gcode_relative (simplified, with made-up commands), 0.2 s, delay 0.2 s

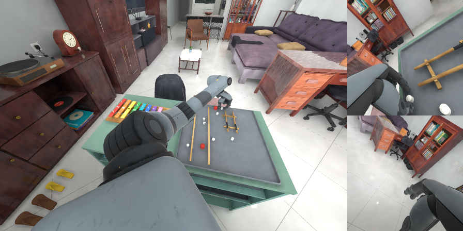R 334 -503 364, 0 0 -100, 100 0 0, 96, tips 17 -13 122, 29 106 123, 6 107 125, -18 107 121. L 690 454 23, 0 0 -100, -90 43 0, 10, tips 17 -28 124, 25 -64 125, 6 -44 75, -13 -40 67. Base. Head 62 46. Camera 87 70 576, 33 61 -72, 88 -47 0

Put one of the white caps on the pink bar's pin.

T2 G91 G1 X-0.1 Y-0.1 Z1.1 A0.0 B0.0 C0.0 S0.0
T2 M100 (thumb) -0.1 -3.5 -0.3
T2 M100 (index) -1.3 4.4 0.1
